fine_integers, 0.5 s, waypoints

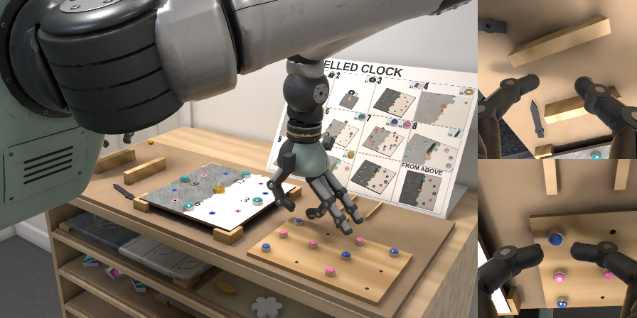R 496 -190 44, 0 1 -100, 0 -100 -1, 23, tips 0 -21 129, 23 102 129, 0 19 130, -23 102 129. L 494 313 91, 0 0 -100, 91 -42 0, 33, tips 0 26 145, 23 -101 131, 0 -25 147, -23 -102 129. Base. Camera -210 -577 465, 75 56 -36, 59 -80 -1
49602,-19029,4403,-31338,26,-32,2281,0,-2143,12886,2303,10230,12926,0,1907,13049,-2303,10229,12935,49430,31290,9148,26479,16868,-30,3331,0,2610,14539,2303,-10061,13098,0,-2492,14662,-2303,-10236,12935,0,0,0

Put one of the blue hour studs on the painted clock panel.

49619,-18844,1867,-31461,29,13,2284,0,-2105,12897,2303,10307,12946,0,1937,13062,-2303,10300,12947,49415,31255,9154,26485,16871,-23,3302,0,2656,14530,2303,-10350,12810,0,-2536,14658,-2303,-10297,12941,27,-5,-2
